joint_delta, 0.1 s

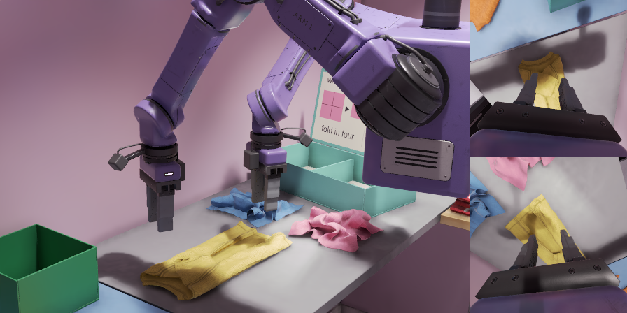R joints 105 28 57 118 -69 -72 56, 384 -68 121, 0 0 -100, -76 64 0, 46. L joints 131 -8 9 96 7 -40 -105, 514 151 132, 0 1 -100, 77 -64 0, 44. Torso joints 820. Base. Camera -94 1200 625, 38 -88 -29, -92 -40 2

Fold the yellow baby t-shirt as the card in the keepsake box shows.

R496500498497496503498500 L493499500496499502500500 T484 B500500500
